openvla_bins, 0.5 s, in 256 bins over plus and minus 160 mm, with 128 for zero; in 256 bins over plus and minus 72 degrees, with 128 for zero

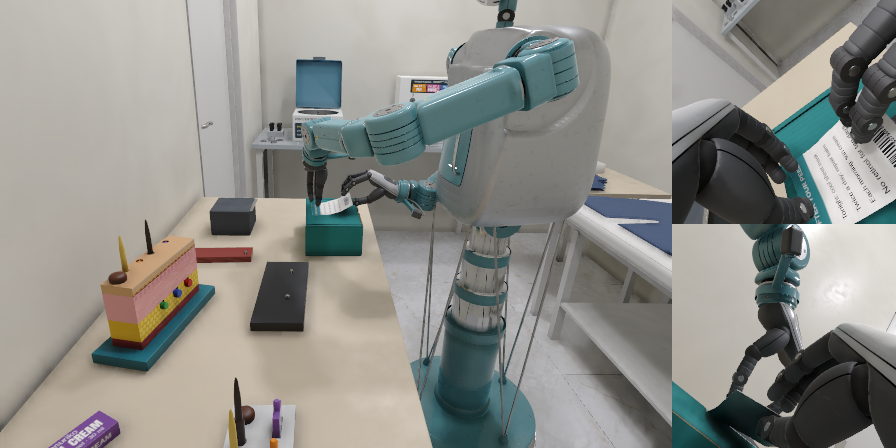R 32 -75 1167, -89 43 12, -45 -82 -36, 15, tips 15 31 124, 21 61 125, 5 61 125. L -53 -69 1163, -3 93 37, 23 37 -90, 26, tips 15 -27 124, 21 -67 126, 4 -67 125. Base. Camera 1293, 3 -93 -37

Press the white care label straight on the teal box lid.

127 124 127 126 128 127 41 128 128 128 128 128 128 128 128 128 128 128 128 128 128 128 69 128 128 128 128 128 128 128 128 128 128 128 128
